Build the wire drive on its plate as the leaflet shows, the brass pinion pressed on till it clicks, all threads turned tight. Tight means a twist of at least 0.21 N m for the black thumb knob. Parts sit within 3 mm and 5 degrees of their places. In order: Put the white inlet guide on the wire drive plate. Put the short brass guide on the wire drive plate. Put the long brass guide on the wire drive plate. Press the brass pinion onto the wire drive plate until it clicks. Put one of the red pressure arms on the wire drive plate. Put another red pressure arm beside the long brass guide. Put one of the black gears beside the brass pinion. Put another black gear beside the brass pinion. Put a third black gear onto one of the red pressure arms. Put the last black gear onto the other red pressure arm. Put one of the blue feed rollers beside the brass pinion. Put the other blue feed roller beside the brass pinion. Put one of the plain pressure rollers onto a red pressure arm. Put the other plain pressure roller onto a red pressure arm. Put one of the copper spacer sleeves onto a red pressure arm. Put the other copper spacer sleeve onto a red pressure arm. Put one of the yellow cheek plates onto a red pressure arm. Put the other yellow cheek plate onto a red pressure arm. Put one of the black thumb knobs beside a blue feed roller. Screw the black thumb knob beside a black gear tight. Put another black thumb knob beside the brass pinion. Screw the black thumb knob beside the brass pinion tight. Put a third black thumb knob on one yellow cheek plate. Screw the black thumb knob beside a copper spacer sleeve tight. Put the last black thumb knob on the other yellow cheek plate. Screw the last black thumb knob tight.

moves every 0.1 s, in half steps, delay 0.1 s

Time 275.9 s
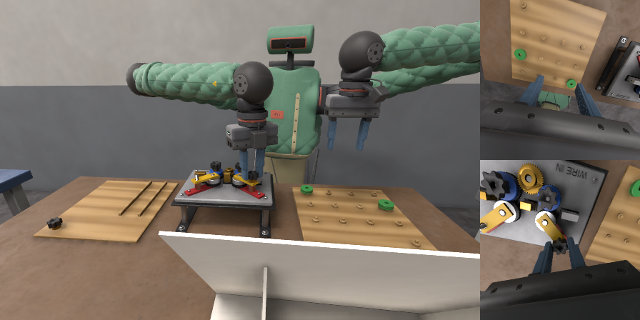C522 R507562376501600499594500533028e416507465 L566548386500600500400500509060e685485431

R499496503501610497500e509488496
R497496503500610496500
R496496501500610496500e509488496
R496496501501608497500
R496496501499608498500e509486496
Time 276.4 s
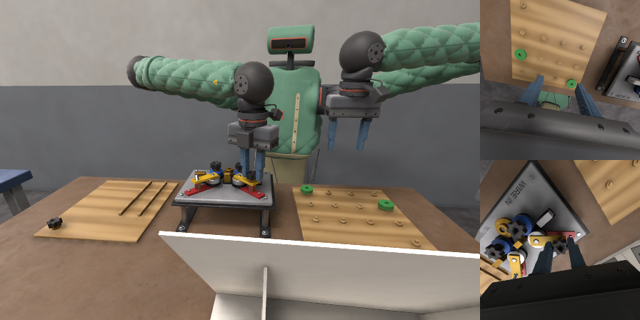C522 R508562376501600499578499438028e417502466 L567548386500600500400500509060e685485431

R496496501499610498500e508484499
R495496504500614496500e510484498
R495496504499614496500
R495496504499614498500e512482497
R495496504502614499500
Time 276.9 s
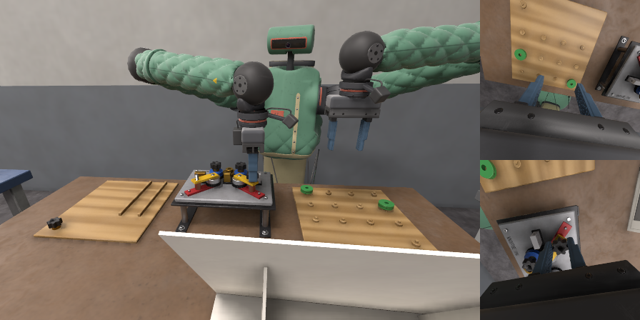C522 R508562375501600498475499403028e419494468 L566548386500600500400500509060e685485431

R496496506502614499500e516480496
R494496507501614497500e518476497
R494496507501614497500e520474496
R495496509504612499500e521478494
R497496508504614499500e523478493
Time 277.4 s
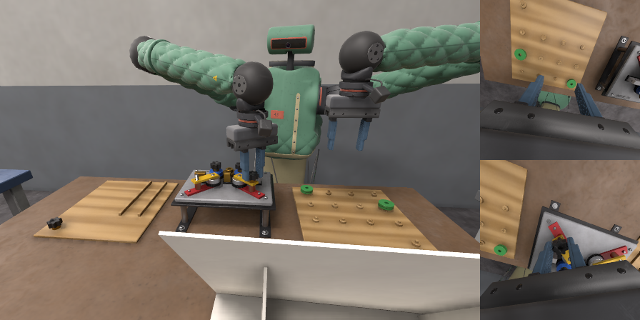C522 R508562375501600497406500465028e421488469 L566548386500600500400500509060e685485431

R497496508503612497500e523478493
R497496508503616497500
R497496508503614497500e524476495
R498496507502614495500
R498496507500612496500e529472497
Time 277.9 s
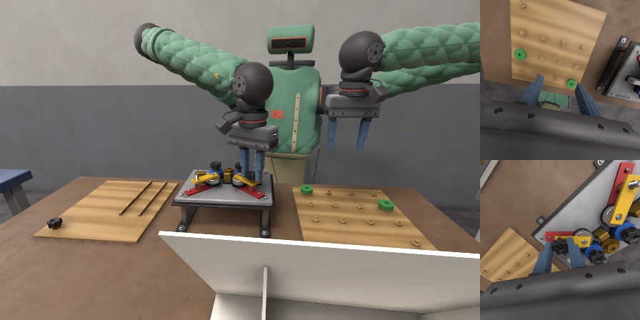C522 R507562375500600498424501565028e426478471 L566548386500600500400500509060e685485431

R498496507501612497500
R498496507501618497500e535466497
R500496506501616497500
R500496504501590497500e532476494
R500496504499540498500
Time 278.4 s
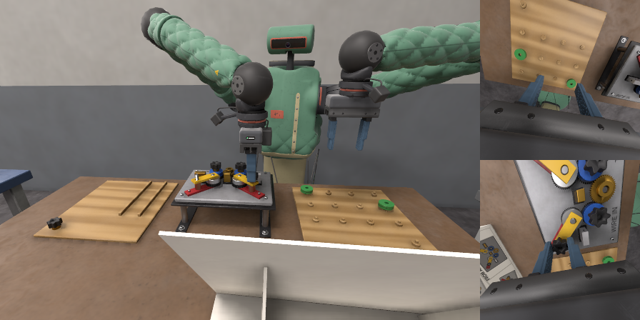C522 R507562376501600499523501597028e435465473 L566548386500600500400500509060e685485431

hold
hold
R498496505500502500510
R500496504500502500507
R500496504500502500503
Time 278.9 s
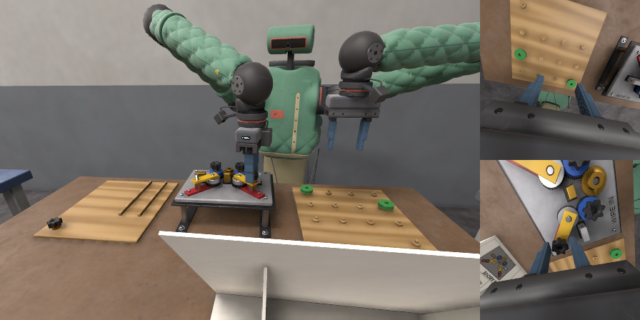C522 R507562376501600499527501596038e435464474 L566548386500600500400500509060e685485431

R494484502499496498500
R486464501499490498500
R461458500500478500500
R428468498500460500500e459526512
R402482496500446500500e444540516
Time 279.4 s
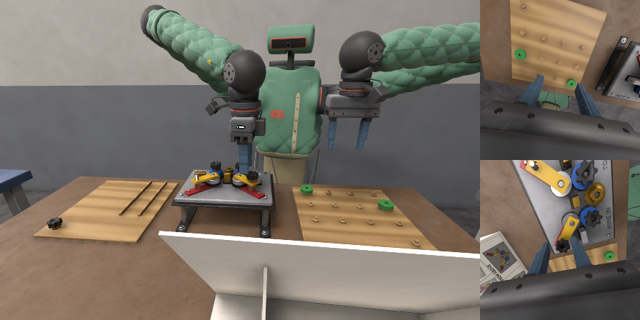C522 R502556376501600499515501599039e432464476 L566548386500600500400500509060e685485431

R386490494498440501500e436550517
R384496494498436501500e438554516
R384496494500436500500e444554516
R382500495500434500500e448556514
R382502495499434503500e453554512
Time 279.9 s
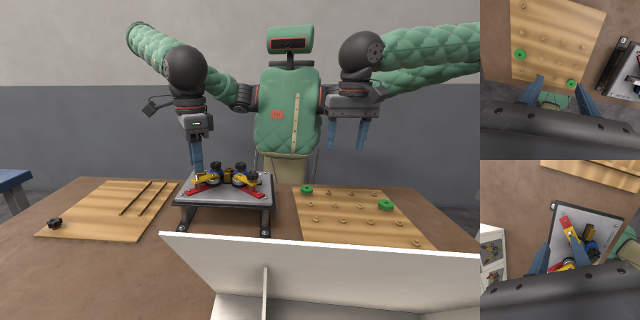C522 R471555373502600499458502591039e414475485 L566548386500600500400500509060e685485431

R382504495499434503500e457554511
R382506495501434502500e462552508
R384510494500436500500e470548505
R381512493498434501500e474548504
R384512494499434503500e477548501
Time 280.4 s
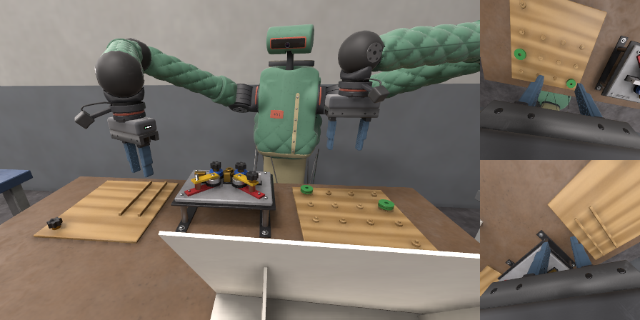C522 R439557371503600500413502550039e401487492 L566548386500600500400500509060e685485431

R384514494499434503500e481546497
R384518494499434503500e486544493
R386524495499434503500e489546489
R388526495499434503500e492548484
R390532494499434503500e496546480
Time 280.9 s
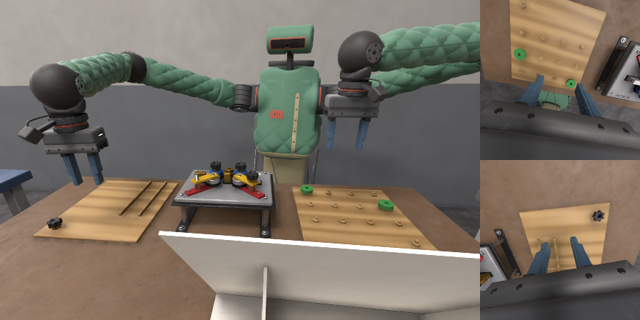C522 R404564369502600500401502484039e393499496 L566548386500600500400500509060e685485431

R399540495499436503500e501546474
R411548497499440503500e502546473
R437550497499452503500
R465546499499464503500
R487532501499476503500
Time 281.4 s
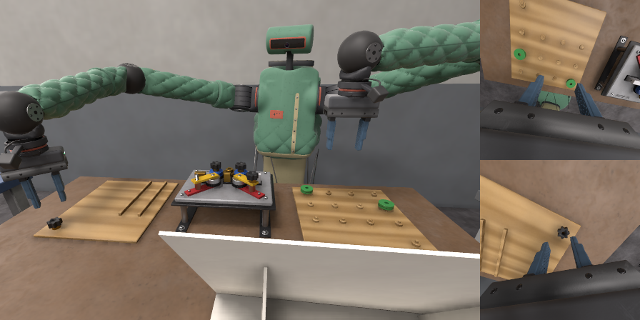C522 R384576368501600500419501442039e391507495 L566548386500600500400500509060e685485431

R498510501
hold
hold
hold
hold
hold
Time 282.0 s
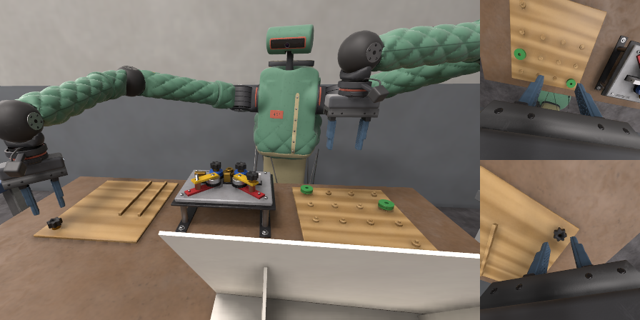C522 R382579368500600500423500436039e390510495 L566548386500600500400500509060e685485431

R507496502
R507494502
hold
hold
hold
R500520500
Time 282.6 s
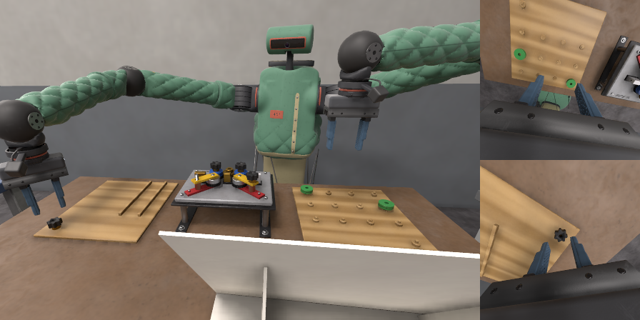C522 R383579368500600500423500436039e390510495 L566548386500600500400500509060e685485431

R499542498
R502550499e512528471
R503538501e511522474
R503518503e510518477
hold
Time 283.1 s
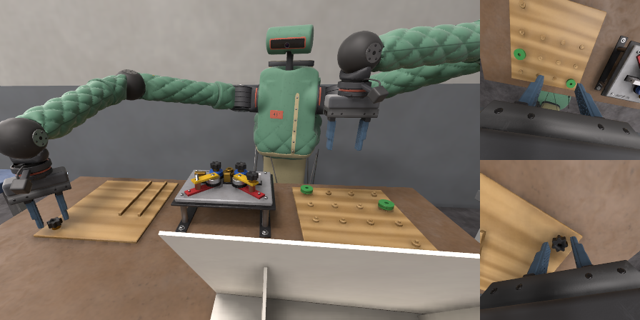C522 R383589367500600500423500436039e390514493 L566548386500600500400500509060e685485431

hold
R503494501500500500461
hold
hold
hold
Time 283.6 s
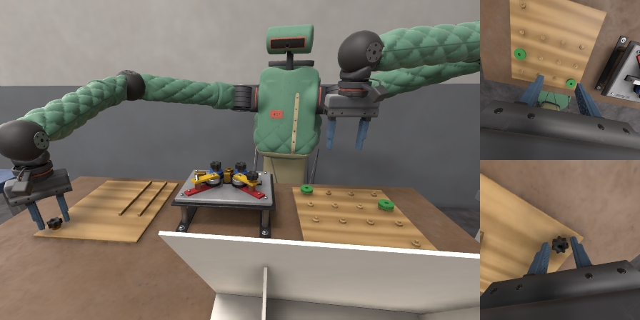C522 R383589367500600500423500436027e390514493 L566548386500600500400500509060e685485431

hold
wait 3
R501470502
R503442503500498500500
R508420503500488500500e516478485
R517412504500474500500e518472484
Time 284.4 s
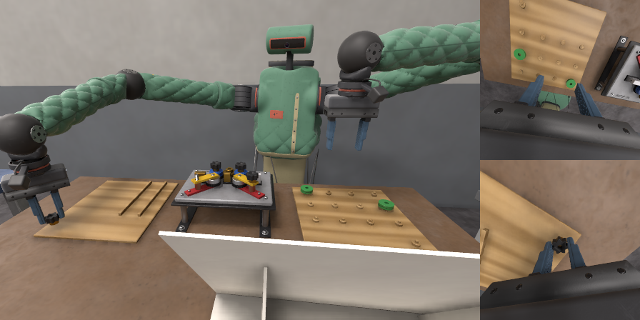C522 R383584367500600500424500435027e390512494 L566548386500600500400500509060e685485431

R545414506500452500500e515476488
R575426511500432500500e512480491
R598438515500420500500e512482491
R612448516500416500500e512486487
R616458517500418500500e514490482
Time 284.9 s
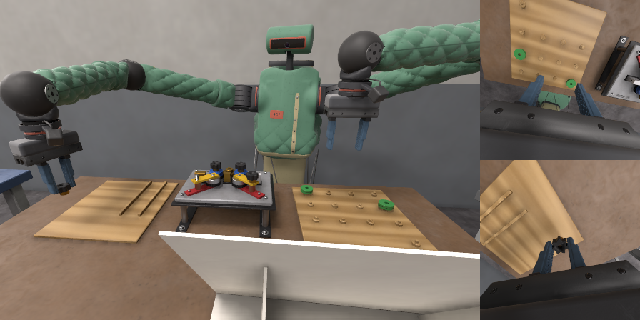C522 R400563369500600500471500404027e391502497 L566548386500600500400500509060e685485431

R619466518502418499500e517492478
R621474519502416499500e519496473
R622474516500416500500e522494468
R625478517500416500500e523498465
R623482518501416497500e526500462
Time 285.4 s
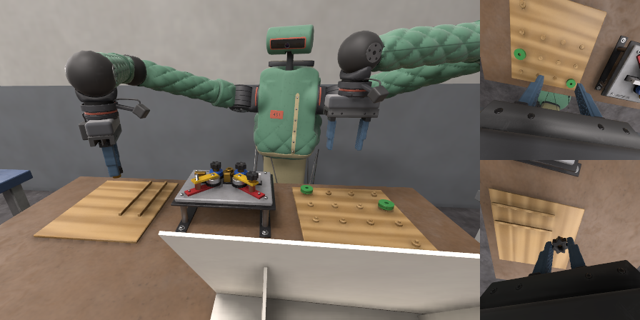C522 R432555374499600500547500412027e394499495 L566548386500600500400500509060e685485431

R626488519501414497500e530502456
R619490518500418500500e530504456
R617494518500420500500e533504453
R605500516500428500500e531510453
R578512512500446500500e525514460
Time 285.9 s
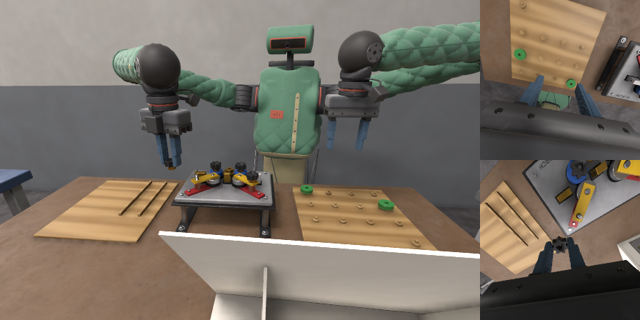C522 R464553378500600500595500470027e400498486 L566548386500600500400500509060e685485431

R543518507501468497500e517516472
R519512505501484497500
hold
hold
hold
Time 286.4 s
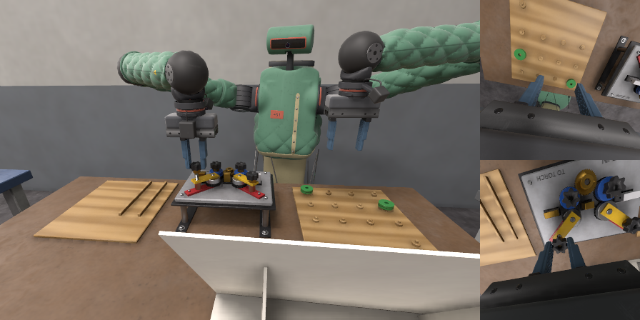C522 R473557379500600500600500492027e401499484 L566548386500600500400500509060e685485431

hold
hold
R499498503
hold
R499498503
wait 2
R501498502500494500500
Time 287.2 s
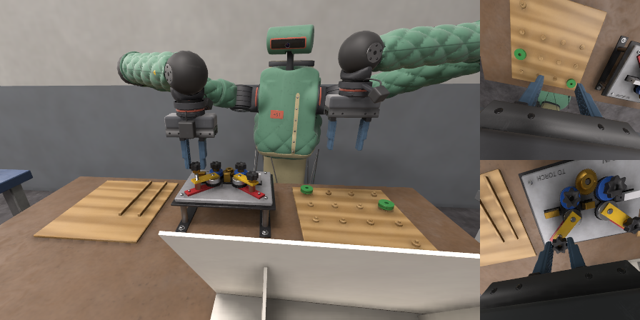C522 R473557379500600500600500491027e401499484 L566548386500600500400500509060e685485431

R500498500498480501500
R500500500498472501500
R501502502500470500500
R499504503500470500500
R499506503500468500500e506512487
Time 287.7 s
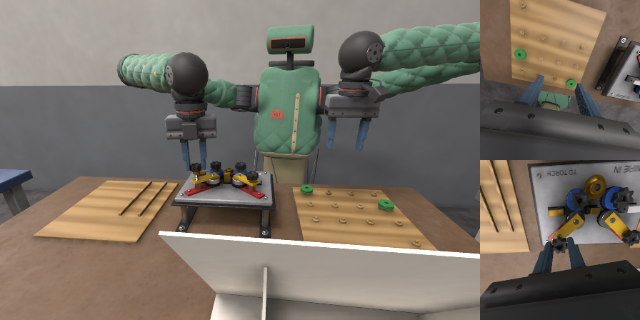C522 R473558379500600500599500515027e401502484 L566548386500600500400500509060e685485431

R499506503500470500500
R501508502500478500500
R499512503500482500500
R499510503500484500500
R499504503500490500500
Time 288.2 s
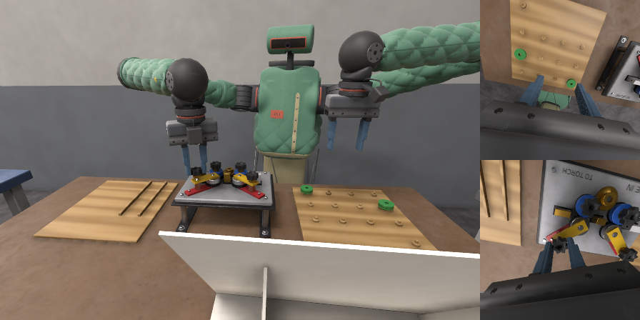C522 R473561379501600500593499536027e400504483 L566548386500600500400500509060e685485431

hold
hold
R499498503500508500500
R499498503500546500500e511494489
R499498503500588500500
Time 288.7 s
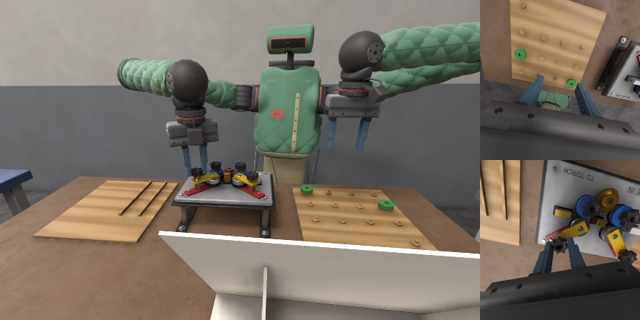C522 R473561379501600500595499532027e400504483 L566548386500600500400500509060e685485431

R499498503501610502500e513486490
R499498503501614502500
R499498503500614500500e513484490
R499498503500614500500
R499498503501612502500e515482490
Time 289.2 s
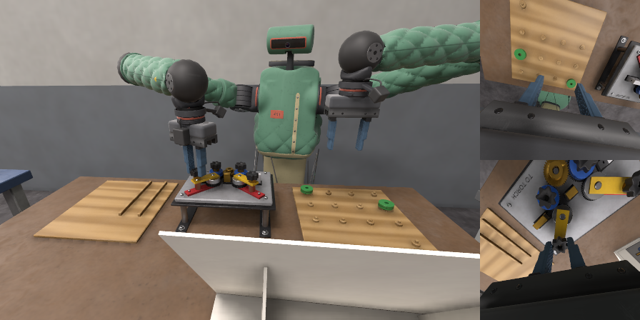C522 R473561379500600500571500429027e402498484 L566548386500600500400500509060e685485431

R498498501500612500500
R498498501500612500500e517482489
R498498501500612500500
R498498501500610500500e518480491
R498498501500614500500
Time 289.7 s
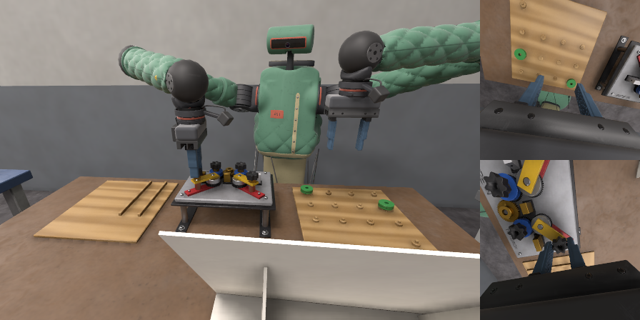C522 R473561379500600500475500403027e404491485 L566548386500600500400500509060e685485431

R498498501500614500500e520478490
R498498501500612500500
R498498501500612500500e522476489
R498498501500612500500
R498498501500614500500e523476489
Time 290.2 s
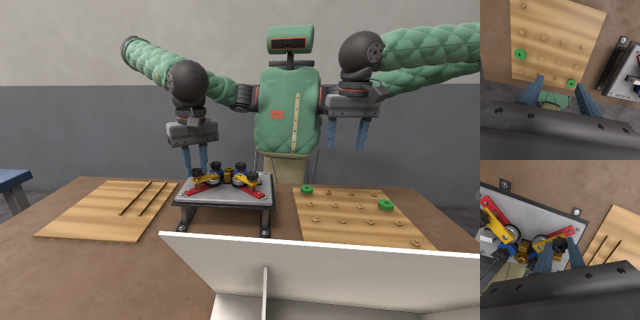C522 R473561379500600500403500474027e407484486 L566548386500600500400500509060e685485431

R498498501500612500500e524474490
R498498501500614500500e528472489
R498498501500612500500
R498498501500612500500e528474489
R498498501500612500500e532468489
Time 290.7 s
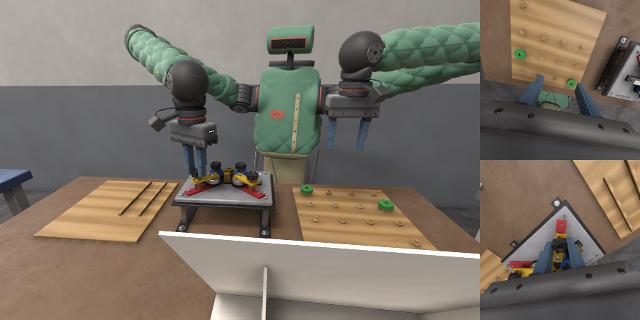C522 R473561379500600500429500571027e413475487 L566548386500600500400500509060e685485431

R498498501500616500500e534466489
R498498501500618500500
R498498501500618500500e541466488
R498498501498620501500
R498498501501610502500e546466486
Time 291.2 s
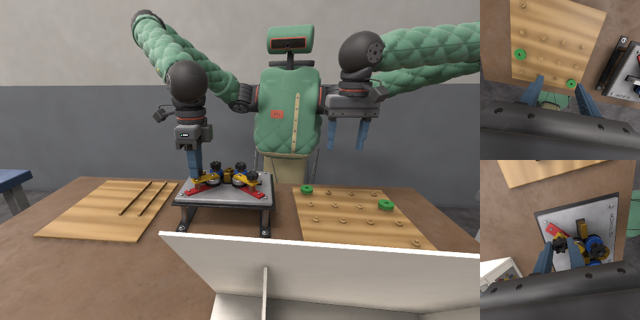C522 R473561379501600500519500598027e419465487 L566548386500600500400500509060e685485431

R496498501500570500500
hold
hold
hold
R499498503500500500500
hold
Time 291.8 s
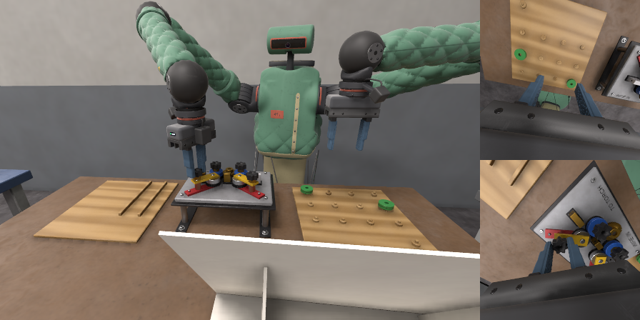C522 R473561379501600500558499581027e424459488 L566548386500600500400500509060e685485431

hold
hold
R499498503500500500500
hold
hold
hold
R499498503500500500511
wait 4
R499496503498470501500e476544482
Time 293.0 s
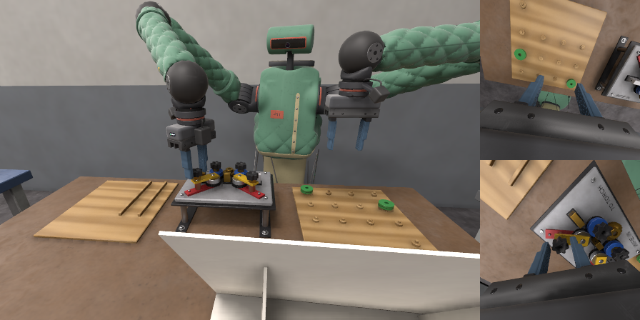C522 R473561379501600500558499581038e424459488 L566548386500600500400500509060e685485431

R499498503498426501500
R496502501500400500500
R498498501500388500500
R499498503500384500500e476554482
R501496504500384500500
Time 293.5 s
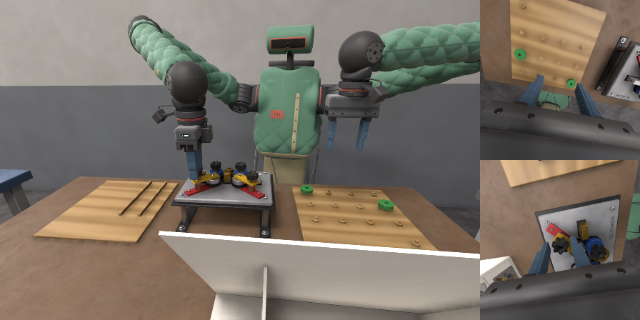C522 R472561379500600500495500600038e415471487 L566548386500600500400500509060e685485431

R501496502500384500500e484546481
R501498502500388500500
R501498502500386500500e490542480
R499500503500384500500
R501496502500386500500e492540484
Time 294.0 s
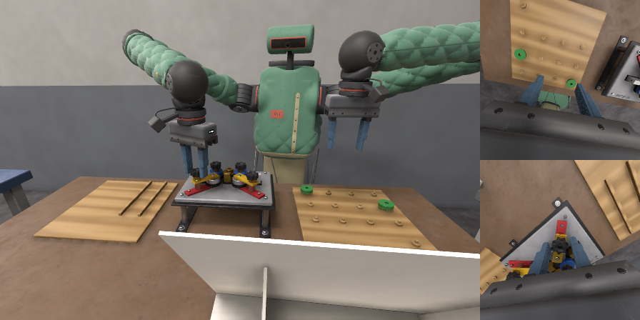C522 R473561379500600500410500543038e409481486 L566548386500600500400500509060e685485431

R499498503500384500500
R499498503500386500500e495536483
R499498503500390500500
R503496503500390500500e498532484
R501498502500392500500
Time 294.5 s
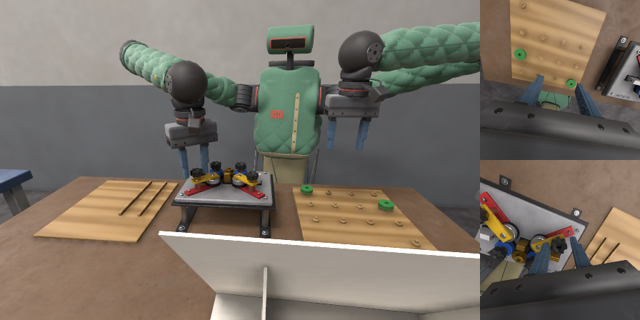C522 R472561379500600500419500441038e405490485 L566548386500600500400500509060e685485431

R501496502498390501500e500530483
R499498503500392500500
R499496503500392500500e500528485
R501498502500390500500
R503496501498394501500e502526484
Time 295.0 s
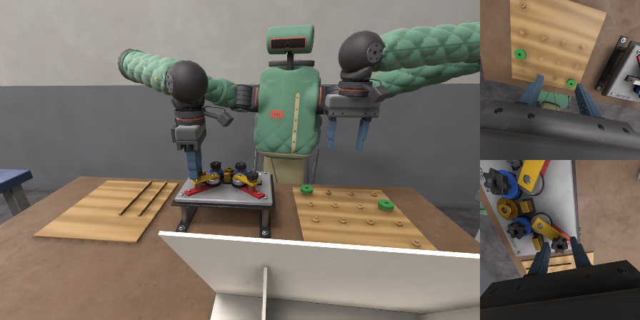C522 R472561379500600500518500402038e402497484 L566548386500600500400500509060e685485431

R501500502500392500500
R501496502500398500462e503522486
R499498503500438500500
R501496504500478500500
R501498504500496500500
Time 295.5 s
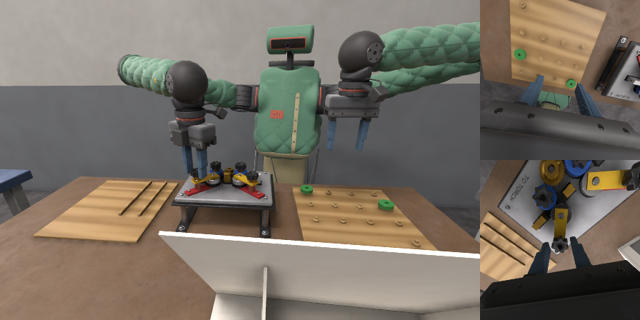C522 R472561378500600500582500443028e401501484 L566548386500600500400500509060e685485431

hold
hold
R500498504500508500500
R500498504500546500500
R500498504500588500500e511494489
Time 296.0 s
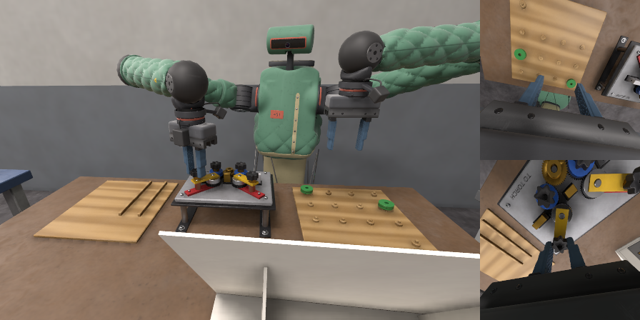C522 R472561378500600500579500439027e401500484 L566548386500600500400500509060e685485431

R501498504500606500500e513484490
R501498504500610500500
R501498502500608500500e515486490
R501498502500612500500
R501498502500610500500e515484490
